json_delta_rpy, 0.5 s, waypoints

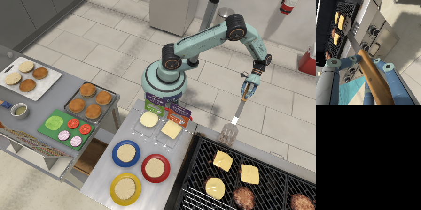R 315 390 97, 52 -55 -65, -45 48 -76, 13, tips 0 -28 145, 4 7 146, -5 6 146. Base. Camera 790 -442 1121, -49 24 -84, 35 93 5

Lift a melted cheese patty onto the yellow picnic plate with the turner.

{"arm": {"position": {"x": -0.2, "y": 0.0, "z": 0.5}, "rotation": {"roll": -0.1, "pitch": -0.1, "yaw": 0.0}, "grip": 0.31, "thumb": {"thumb_x": 0.0, "thumb_y": 13.1, "thumb_z": -4.1}, "index": {"index_x": -39.1, "index_y": -18.9, "index_z": -42.0}, "middle": {"middle_x": 40.9, "middle_y": -22.1, "middle_z": -48.0}}, "base": {"forward": -0.1, "left": -0.1, "turn_left": 0.0}}
